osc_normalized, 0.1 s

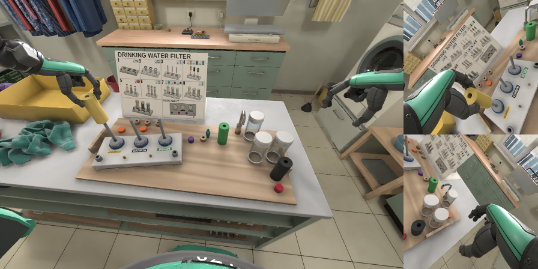R 472 -326 1122, 2 1 -100, 86 51 2, 68, tips 15 5 124, 24 89 125, 6 89 125, -10 40 66, -22 39 60. L 459 411 1116, 1 0 -100, -94 34 -1, 33, tips 15 -21 124, 24 -69 125, 7 -70 125, -10 -43 56, -22 -42 51. Base. Head 7 45. Camera 99 10 1391, 67 9 -74, 12 -99 -1

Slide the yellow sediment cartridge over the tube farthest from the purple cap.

[0.000, 0.000, 0.000, 0.000, 0.000, 0.000, -0.42, 0.000, 0.000, 0.000, 0.000, 0.000, 0.000, 0.000, 0.000, 0.000, 0.000, 0.000, 0.000, 0.000, 0.000, 0.000, -0.001, -0.003, -0.012, 0.000, 0.000, 0.000, 0.62, 0.000, 0.000, 0.000, 0.000, 0.000, 0.000, 0.000, 0.000, 0.000, 0.000, 0.000, 0.000, 0.000, 0.000, 0.000, 0.000, 0.000, 0.000, 0.000, 0.000]
